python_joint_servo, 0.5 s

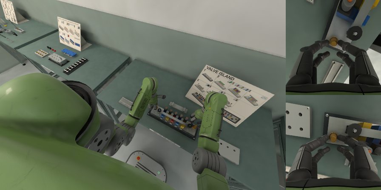R joints -7 4 44 56 117 150 25, 500 -146 69, -17 -3 -98, -18 98 0, 21, tips 19 -19 147, 18 18 147, -18 18 147, -18 -18 146. L joints 2 10 0 108 128 150 142, 475 169 69, 6 -16 -99, -93 -37 0, 20, tips 19 18 147, 18 -18 146, -18 -17 147, -18 18 147. Torso joints 798. Base. Camera 95 38 784, 49 30 -82, 52 -86 0
right.servo_j([-0.128, 0.064, 0.770, 0.977, 2.047, 2.623, 0.428])
right.gripper.move(0.021)
right.move_thumb(0.019, -0.019, 0.147)
right.move_index(0.018, 0.018, 0.147)
right.move_middle(-0.018, 0.018, 0.147)
right.move_ring(-0.018, -0.018, 0.146)
left.servo_j([0.030, 0.168, -0.008, 1.893, 2.232, 2.626, 2.483])
left.gripper.move(0.020)
left.move_thumb(0.019, 0.018, 0.147)
left.move_index(0.018, -0.018, 0.146)
left.move_middle(-0.018, -0.017, 0.147)
left.move_ring(-0.018, 0.018, 0.147)
torso.move(0.798)
base.move(0.000, 0.000, 0.000)

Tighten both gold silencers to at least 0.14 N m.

right.servo_j([-0.125, 0.068, 0.767, 0.978, 2.047, 2.629, 0.443])
right.gripper.move(0.000)
right.move_thumb(0.019, -0.013, 0.147)
right.move_index(0.018, 0.013, 0.147)
right.move_middle(-0.018, 0.013, 0.147)
right.move_ring(-0.018, -0.014, 0.146)
left.servo_j([0.028, 0.169, -0.007, 1.888, 2.231, 2.629, 2.474])
left.gripper.move(0.000)
left.move_thumb(0.019, 0.012, 0.147)
left.move_index(0.018, -0.013, 0.146)
left.move_middle(-0.018, -0.012, 0.147)
left.move_ring(-0.018, 0.012, 0.147)
